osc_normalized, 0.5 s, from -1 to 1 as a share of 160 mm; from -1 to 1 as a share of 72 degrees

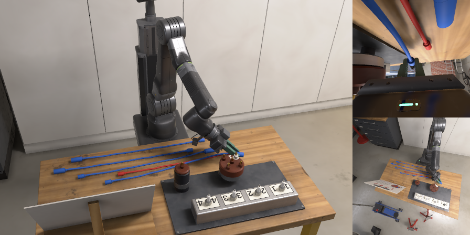R 528 209 47, 31 69 -65, -93 37 -4, 18. Base. Camera 1556 -281 1043, -78 19 -59, 23 97 0

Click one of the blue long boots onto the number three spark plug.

[0.146, -0.049, 0.444, -0.242, -0.260, 0.248, 1.00, 0.000, 0.000, 0.000]
